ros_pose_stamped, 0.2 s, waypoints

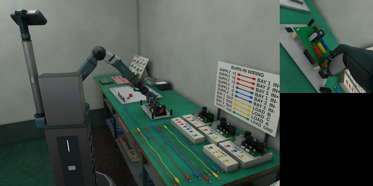R 183 -588 877, -16 -7 -98, 41 -91 0, 8, tips 15 31 124, 15 64 125, 7 44 65. Base. Camera -1343 -415 1527, 94 -5 -33, -6 -100 -3
pose: {position: {x: 0.1831, y: -0.5879, z: 0.8773}, orientation: {x: 0.973, y: 0.211, z: -0.086, w: 0.019}}
gripper: {position: 0.0078}
thumb: {thumb_x: 0.0146, thumb_y: 0.0311, thumb_z: 0.1239}
index: {index_x: 0.0152, index_y: 0.0636, index_z: 0.1247}
middle: {middle_x: 0.0067, middle_y: 0.0443, middle_z: 0.0654}
base: {forward: 0.0000, left: 0.0000, turn_left: 0.000}

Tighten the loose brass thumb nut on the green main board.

pose: {position: {x: 0.1821, y: -0.5882, z: 0.8779}, orientation: {x: 0.987, y: 0.152, z: -0.046, w: 0.009}}
gripper: {position: 0.0000}
thumb: {thumb_x: 0.0173, thumb_y: 0.0516, thumb_z: 0.1163}
index: {index_x: 0.0183, index_y: 0.0447, index_z: 0.1181}
middle: {middle_x: 0.0067, middle_y: 0.0443, middle_z: 0.0634}
